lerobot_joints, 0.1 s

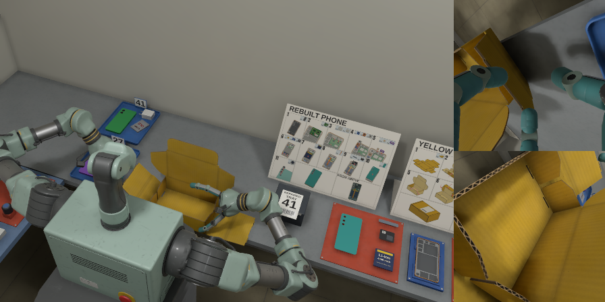R joints 34 41 -44 105 -99 70 164, 436 -57 873, -1 88 -47, 86 25 44, 142, tips 0 -91 141, 77 44 142, -78 46 141. L joints 54 67 -58 107 -98 85 98, 429 263 908, 0 -59 -81, -1 81 -59, 48, tips 0 32 147, 28 -16 147, -27 -16 147. Torso joints 360. Base. Camera -510 -423 2151, 68 21 -71, 35 -93 6
{"right_j1.pos": 33.8, "right_j2.pos": 40.8, "right_j3.pos": -44.2, "right_j4.pos": 104.8, "right_j5.pos": -98.8, "right_j6.pos": 70.3, "right_j7.pos": 163.7, "right_grip.pos": 100, "right_thumb_x.pos": 0.0, "right_thumb_y.pos": -91.0, "right_thumb_z.pos": 141.3, "right_index_x.pos": 76.9, "right_index_y.pos": 44.5, "right_index_z.pos": 142.1, "right_middle_x.pos": -78.4, "right_middle_y.pos": 45.9, "right_middle_z.pos": 141.0, "left_j1.pos": 53.6, "left_j2.pos": 66.5, "left_j3.pos": -57.7, "left_j4.pos": 107.1, "left_j5.pos": -98.4, "left_j6.pos": 85.2, "left_j7.pos": 97.7, "left_grip.pos": 34, "left_thumb_x.pos": 0.0, "left_thumb_y.pos": 32.1, "left_thumb_z.pos": 146.8, "left_index_x.pos": 27.7, "left_index_y.pos": -15.9, "left_index_z.pos": 146.7, "left_middle_x.pos": -27.3, "left_middle_y.pos": -15.8, "left_middle_z.pos": 146.8, "t1.pos": 360.4, "forward.pos": 0.0, "left.pos": 0.0, "turn_left.pos": 0.0}

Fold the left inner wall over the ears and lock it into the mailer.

{"right_j1.pos": 33.7, "right_j2.pos": 40.7, "right_j3.pos": -44.2, "right_j4.pos": 104.8, "right_j5.pos": -98.8, "right_j6.pos": 70.3, "right_j7.pos": 163.7, "right_grip.pos": 100, "right_thumb_x.pos": 0.0, "right_thumb_y.pos": -89.8, "right_thumb_z.pos": 141.9, "right_index_x.pos": 76.5, "right_index_y.pos": 44.2, "right_index_z.pos": 142.5, "right_middle_x.pos": -77.1, "right_middle_y.pos": 44.6, "right_middle_z.pos": 141.8, "left_j1.pos": 41.5, "left_j2.pos": 64.5, "left_j3.pos": -53.6, "left_j4.pos": 100.1, "left_j5.pos": -83.6, "left_j6.pos": 74.4, "left_j7.pos": 85.9, "left_grip.pos": 37, "left_thumb_x.pos": 0.0, "left_thumb_y.pos": 33.3, "left_thumb_z.pos": 146.8, "left_index_x.pos": 29.5, "left_index_y.pos": -17.2, "left_index_z.pos": 146.7, "left_middle_x.pos": -29.7, "left_middle_y.pos": -17.2, "left_middle_z.pos": 146.8, "t1.pos": 360.4, "forward.pos": 0.0, "left.pos": 0.0, "turn_left.pos": 0.0}
